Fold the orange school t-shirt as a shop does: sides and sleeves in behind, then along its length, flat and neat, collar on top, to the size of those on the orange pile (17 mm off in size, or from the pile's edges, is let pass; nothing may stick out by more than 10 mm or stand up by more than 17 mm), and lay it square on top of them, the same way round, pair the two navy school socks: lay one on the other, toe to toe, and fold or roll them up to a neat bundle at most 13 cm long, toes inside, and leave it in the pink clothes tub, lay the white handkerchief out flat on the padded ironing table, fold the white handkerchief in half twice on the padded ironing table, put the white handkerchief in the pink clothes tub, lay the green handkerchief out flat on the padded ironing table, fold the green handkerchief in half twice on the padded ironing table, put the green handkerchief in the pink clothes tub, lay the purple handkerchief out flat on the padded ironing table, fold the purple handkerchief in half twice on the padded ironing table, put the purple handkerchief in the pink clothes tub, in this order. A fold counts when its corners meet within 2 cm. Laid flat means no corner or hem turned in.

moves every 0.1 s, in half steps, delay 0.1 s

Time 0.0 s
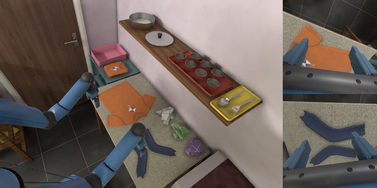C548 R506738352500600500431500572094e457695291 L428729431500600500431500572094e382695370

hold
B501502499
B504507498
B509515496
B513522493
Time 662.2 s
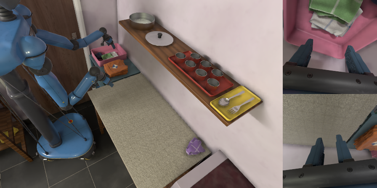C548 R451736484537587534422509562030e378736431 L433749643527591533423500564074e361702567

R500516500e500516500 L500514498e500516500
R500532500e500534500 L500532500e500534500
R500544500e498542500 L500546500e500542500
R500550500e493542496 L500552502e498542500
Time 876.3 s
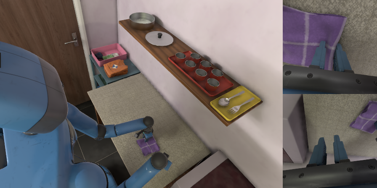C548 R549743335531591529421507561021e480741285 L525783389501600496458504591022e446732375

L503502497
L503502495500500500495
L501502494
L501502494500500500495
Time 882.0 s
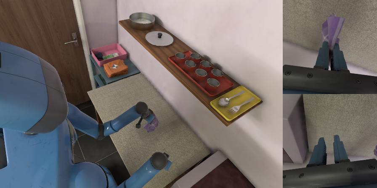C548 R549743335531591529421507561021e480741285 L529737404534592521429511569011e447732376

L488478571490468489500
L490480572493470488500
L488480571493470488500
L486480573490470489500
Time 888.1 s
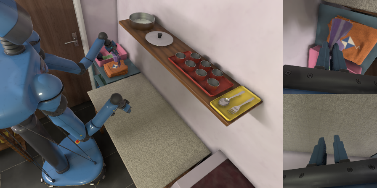C548 R488743429530591529420507560021e419741378 L453722574542587528428550452010e386716507

B500557501
B500554501
B500552500
B500548500
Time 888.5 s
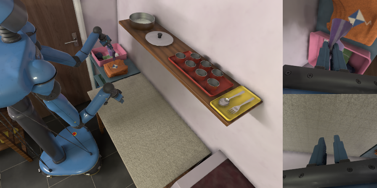C548 R473743450530591529420507560021e404741399 L438722596542587528428550452010e371716529

B500545501
B500541501
B500537500
B500533500
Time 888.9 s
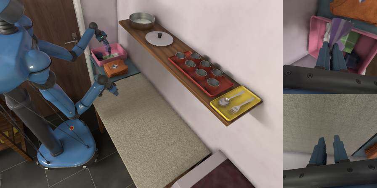C548 R462743467530591529420507560021e393741416 L426722613542587528428550452010e359716546

B500528500
B501523500
B500518500
B500513500
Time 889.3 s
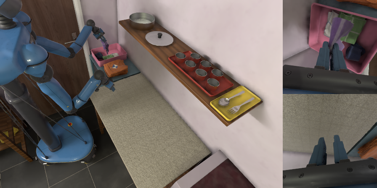C548 R455743478530591529420507560021e386741427 L419722624542586528428550452010e352716556

B500508500
hold
hold
hold
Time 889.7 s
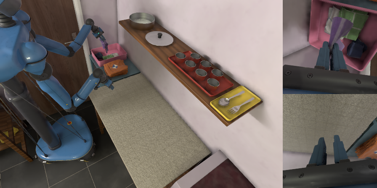C548 R452743482530591529420507560021e384741430 L417722627542587528428550452010e350716560

hold
hold
hold
hold
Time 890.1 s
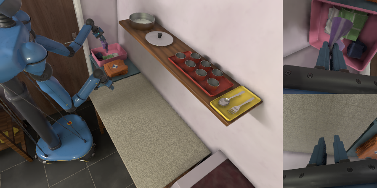C548 R453743481530591529420507560021e384741430 L417722627542587528428550452010e350716560

hold
hold
hold
hold
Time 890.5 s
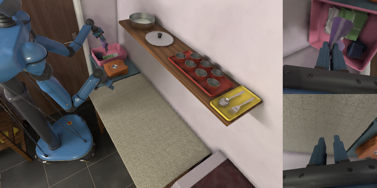C548 R453743481530591529420507560021e384741430 L417722627542587528428550452010e350716560

L510508517
L522516535500500498500
L529520540503500497500
L529520540503500497500
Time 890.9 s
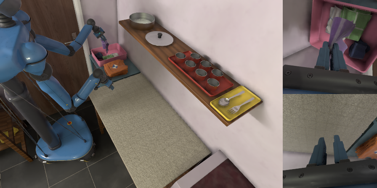C548 R453743481530591529420507560021e384741430 L420724631542586528428550452010e351714561

L527518540503500497500
L527518540503500497500
L527518540503500497500
L527518540503500497500
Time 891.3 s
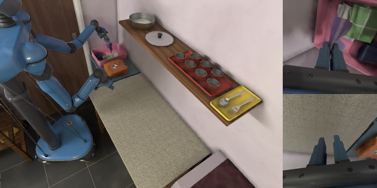C548 R453743481530591529420507560021e384741430 L426729640544585529429552453010e354709565

L527518540503500497500
L529518540
L529518540503500497500
L526518537503500497500
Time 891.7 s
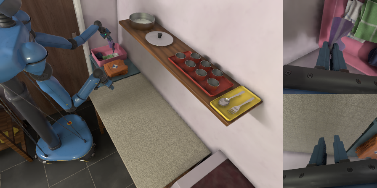C548 R453743481530591529420507560021e384741430 L432733649545584530430554453010e357701570

L518520525503500497500
L515522514503500497500
L513524507503500495500
L513520507503500495500
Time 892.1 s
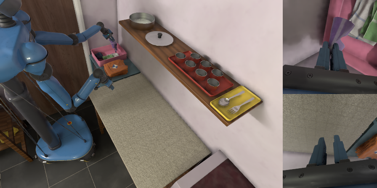C548 R453743481530591529420507560021e384741430 L437738655547582532431557454010e359693574

L513522507503500497500
L513522507503500497500
L513524507503500497500
L511522507503500497500
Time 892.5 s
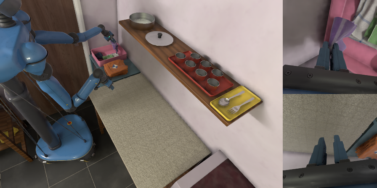C548 R453743481530591529420507560021e384741430 L440743657550580533433560456010e361690575

L502518500
L493516496500500500500
L489516495498500501500
L491514494497500503500
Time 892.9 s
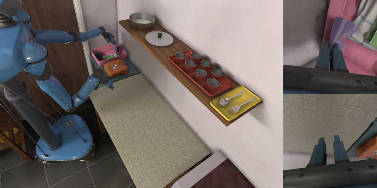C548 R453743481530591529420507560021e384741430 L440748657551579534434561456010e361688575

L491514494
L489514493499500504500
L486516490497500503500
L483518487497500503500
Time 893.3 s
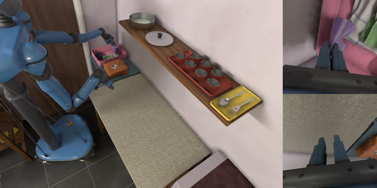C548 R453743481530591529420507560021e384741430 L438751656549581533433559455010e360690575

L481520487497500505500
L480520489497500505500
L480520489497500505500
L483518487497500505500
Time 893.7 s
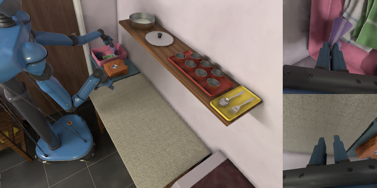C548 R453743481530591529420507560021e384741430 L434756653546583531431555454010e358696573

L490510491
hold
hold
hold
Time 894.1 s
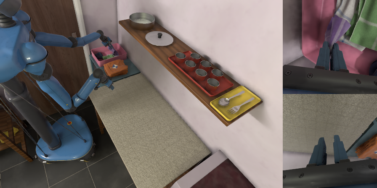C548 R453743481530591529420507560021e384741430 L432758651544585530430553453010e357699571

hold
L491510494497500503500
L482518489496500507500
L479522486496500507500
L479522486494500507500
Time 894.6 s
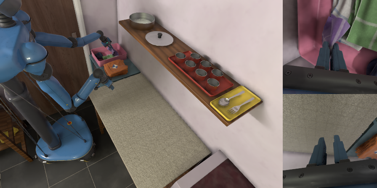C548 R453743481530591529420507560021e384741430 L430760650542586528428551452010e357700571

L479522486494500507500
L479522486496500509500
L483520487496500507500
L485518488494500507500
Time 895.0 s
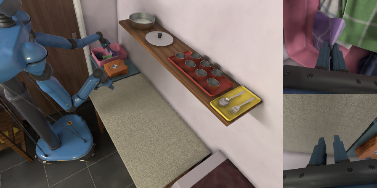C548 R453743481530591529420507560021e384741430 L425765647537590525425544450010e355702570

L484518490494500509500
L486518490496500509500
L486518490496500507500
L485520488494500507500
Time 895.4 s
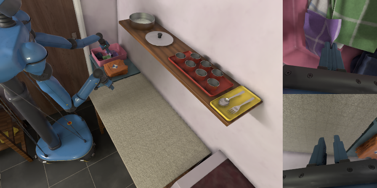C548 R453743481530591529420507560021e384741430 L422770645531593521423538449003e355702570

L487518493497500505500
L493516496497500503500
L495516497497500503500
L495516495497500503500
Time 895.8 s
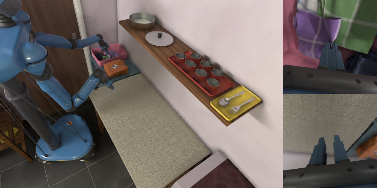C548 R453743481530591529420507560021e384741430 L419774643527595518422533447003e356700571

L497508497
L498502500500500502500
hold
hold
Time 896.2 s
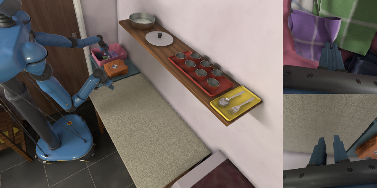C548 R453743481530591529420507560021e384741430 L419776643526595517421531447003e357698572

L500498498500500500507
L500496500500500500517
L498496500
L498494500500500500518
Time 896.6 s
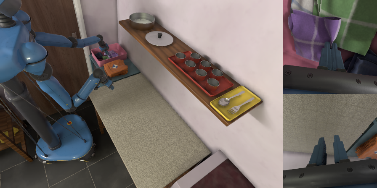C548 R453743481530591529420507560021e384741430 L419776643525595517421531447004e356699571

L497486497
L493474494
L491470494
L491470494500500500503
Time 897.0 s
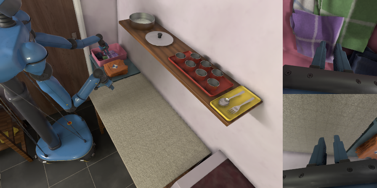C548 R453743481530591529420507560021e384741430 L418773642525595517421531447021e355703570

L491470494
L493470494
L501470490500500498500
L508466485503500495504
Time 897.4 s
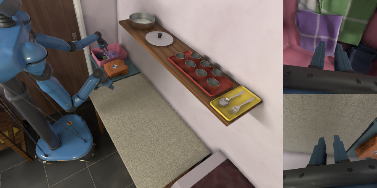C548 R453743481530591529420507560021e384741430 L416766641525595517421531447024e353708567

L511466482503500495500
L513466483503500495500
L513466483503500495500
L513468481503500497504
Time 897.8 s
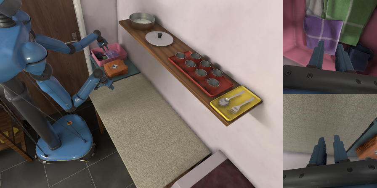C548 R453743481530591529420507560021e384741430 L418758637529594520422535448028e352712563

L516470477503502497500
L521474474503502497503
L521476472
L522474470502502499500
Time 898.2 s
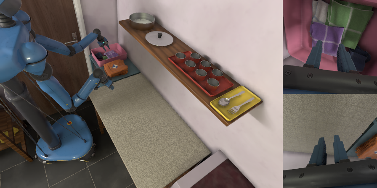C548 R453743481530591529420507560021e384741430 L422752632532592522423539450035e352714560

L524474471503502497500
L522476470503502497505
L522476470
L521476474500502498500
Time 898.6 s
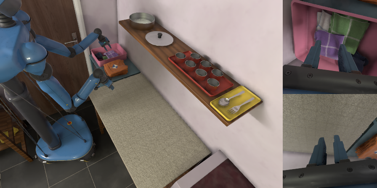C548 R453743481530591529420507560021e384741430 L427746626534591524423542451040e354716557

L514484485
hold
hold
hold
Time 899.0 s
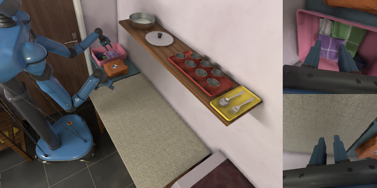C548 R453743481530591529420507560021e384741430 L430743622535591524423542452040e355715555

L498498500
hold
R500510500e500510500 L500510500e500512500
R500526500e500528500 L500528500e500528500
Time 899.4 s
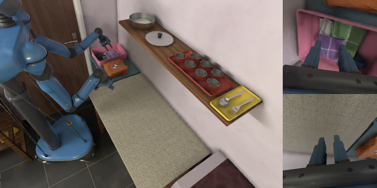C548 R453743481530591529420507560021e384742430 L430743622535591523423542452040e355716555

R500540500e498540500 L500540500e500540498
R500546500e497542497 L500546500e499544498
R500544500e498542500 L500544500e499542498
R500532500e503540503 L500532500e502540500
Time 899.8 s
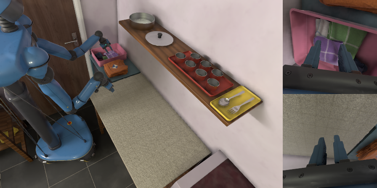C548 R453751481530591529420507560021e383748430 L430752622535591523423542452040e355723555

R500516500e505524503 L500514500e502524500
L500502500
hold
hold
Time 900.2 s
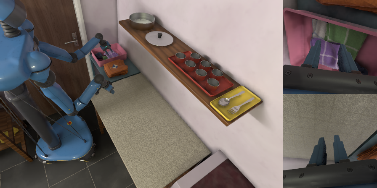C548 R453755481530591529420507560021e384754431 L430756622535591523423542452040e355728556

hold
L513512507498502491490
L527522515496502484480
L532526519494500482500
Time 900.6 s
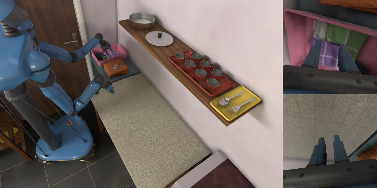C548 R453756481530591529420507560021e384754430 L431757623538590523424544452040e355728556

L532524519495500480470
L532524519495502480500
L532522519495502480473
L532522519495502480500
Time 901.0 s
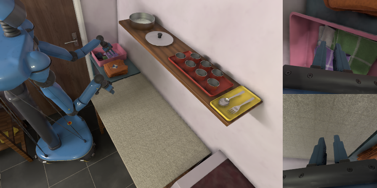C548 R453756481530591529420507560021e384754430 L439763627550585518430552451012e355726559

L529522516496502483500
L518512511499500489500
L505504503499500496500
hold
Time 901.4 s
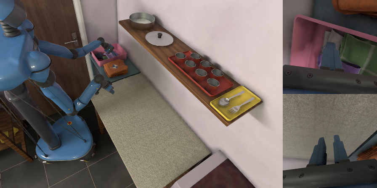C548 R453756481530591529420507560021e384754430 L444767630560579515436558449000e356723562

hold
hold
L508514500509496506500
L516526500518494511500
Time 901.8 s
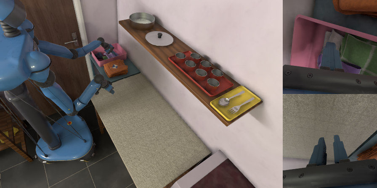C548 R453756481530591529420507560021e384754430 L444767630560578515437559449000e356723562

L519530499519492513500
L516530502517492513500
L510524501511496507500
L502516499
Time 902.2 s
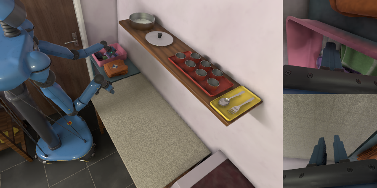C548 R453756481530591529420507560021e384754430 L448774631552581529434559454000e360722559

L500516500
L500516500
L500514498
L500514498
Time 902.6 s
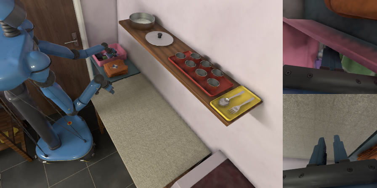C548 R453756481530591529420507560021e384754430 L449778631551581530434559454000e361721559

hold
hold
hold
hold
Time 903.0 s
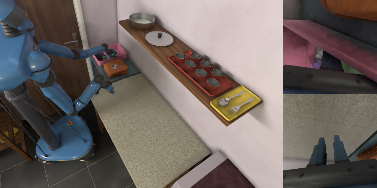C548 R453756481530591529420507560021e384754430 L449779631551581530433559454000e361721559

L501500504
L502500507
L504500509
L504500509
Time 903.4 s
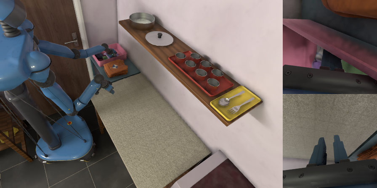C548 R453756481530591529420507560021e384754430 L449780631551581530433559454000e362720560

L502498507
L502498507
L504500509
L504500509
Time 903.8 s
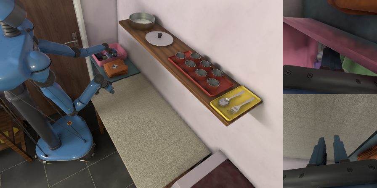C548 R453756481530591529420507560021e384754430 L450780633551581530434559454000e363717562

L502498509
L502500507
L501498504
hold
